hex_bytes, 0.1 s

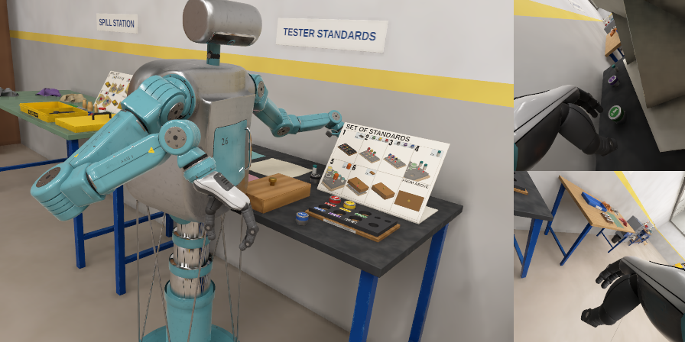R -29 375 734, 0 100 0, 95 0 -32, 56, tips 15 11 125, 21 82 125, 4 82 125. L 481 468 1715, 17 98 -7, -92 19 35, 55, tips 15 -11 124, 21 -82 125, 4 -82 125. Base. Camera 548, 2 30 95, 100 -8 0

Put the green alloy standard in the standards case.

80080080080080080069D8008008008008008008008008008317848498008008006B1800800800800800800800800800800800800
